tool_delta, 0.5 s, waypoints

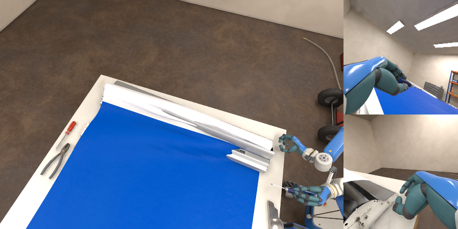R 632 1127 510, -76 63 17, 13 -11 98, 4, tips 18 33 106, 18 61 108, 6 43 74. L 554 949 213, -95 18 24, 30 48 83, 8, tips 15 -36 124, 24 -59 125, 6 -57 125. Base. Camera 1161, 3 85 52, 100 -4 0

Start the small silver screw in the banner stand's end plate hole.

R515522482516502458498t500501500i500499500m500500500 L500500500500501500492t501493497i499506498m500501499 B500501500
